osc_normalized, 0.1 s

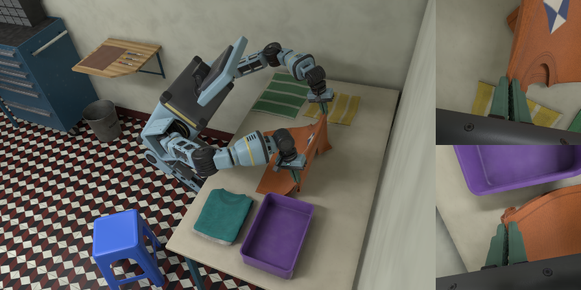R 692 -242 932, 28 -5 -96, -96 1 -28, 4. L 694 202 930, 28 -1 -96, -96 0 -28, 4. Base. Camera 952 -1165 2118, -39 59 -70, 89 43 -13

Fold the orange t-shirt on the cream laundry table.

[0.010, 0.004, 0.072, 0.008, -0.043, 0.000, 1.00, 0.014, 0.000, 0.073, 0.010, -0.057, 0.005, 0.90, 0.000, 0.000, 0.000]
